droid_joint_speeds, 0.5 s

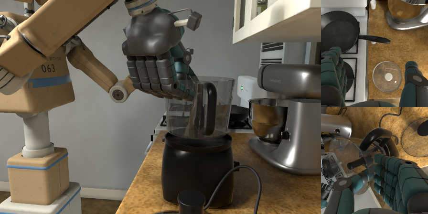R joints 49 53 74 -106 105 -43, 636 -401 287, 30 41 -86, -48 -71 -51, 0, tips 0 -15 179, 43 9 182, 14 9 182, -14 9 182, -43 9 182. L joints 40 15 106 13 -108 105, 657 229 213, 58 0 -82, 0 -100 0, 156, tips 0 97 180, 43 -93 183, 14 -93 183, -14 -93 183, -43 -93 183. Torso joints 604. Camera 684 -971 346, -14 97 -18, 99 14 0

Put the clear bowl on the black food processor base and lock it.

[-0.06, -0.06, 0.02, -0.09, -0.04, -0.03, 1.00, 0.000, 0.000, 0.000, 0.000, 0.000, 0.000, 0.000, 0.000, 0.000, 0.000, 0.000, 0.000, 0.000, 0.000, 0.000, 0.00, 0.00, 0.00, 0.00, 0.00, 0.00, 0.00, 0.000, 0.000, 0.000, 0.000, 0.000, 0.000, 0.000, 0.000, 0.000, 0.000, 0.000, 0.000, 0.000, 0.000, 0.000, 0.000]
